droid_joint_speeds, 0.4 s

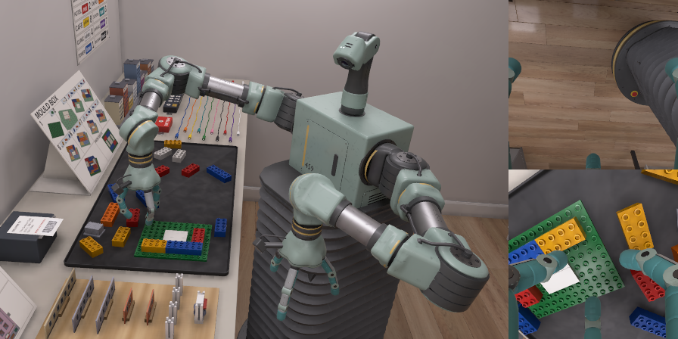R joints 109 38 -114 96 -100 87 -61, 525 -206 94, 1 5 -100, -3 -100 -5, 59, tips 0 -37 147, 33 19 147, -33 18 147. L joints 92 58 -78 130 -124 124 -60, 372 257 134, 0 0 -100, 0 -100 0, 142, tips 0 82 147, 71 -41 147, -71 -41 147. Torso joints 259. Base. Camera 927 828 843, -52 -71 -48, -83 55 8

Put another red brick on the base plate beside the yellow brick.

[0.13, 0.22, -0.22, -0.06, -0.01, 0.04, -1.97, 0.58, 0.000, 0.000, 0.000, -0.003, -0.001, -0.001, 0.000, 0.000, 0.000, 0.00, 0.00, 0.00, 0.01, 0.00, 0.00, 0.00, 0.00, 0.000, 0.000, 0.000, 0.000, 0.000, 0.000, 0.000, 0.000, 0.000, 0.000, 0.000, 0.000, 0.000]
